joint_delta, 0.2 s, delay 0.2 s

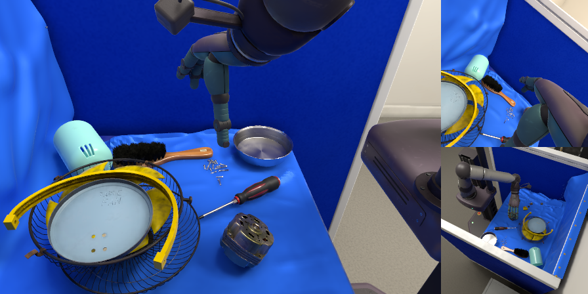R joints -65 30 55 101 107 -82 -54, 60 480 267, 12 13 -98, 93 33 16, 96, tips 16 -25 118, 24 129 112, 4 117 123, -15 127 112, -38 123 85. Torso joints 643. Camera -350 496 487, 82 -9 -57, -7 -100 5

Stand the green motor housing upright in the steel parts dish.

R573533450538247713424500t500499500i500500500m500500500r500500500l499500499
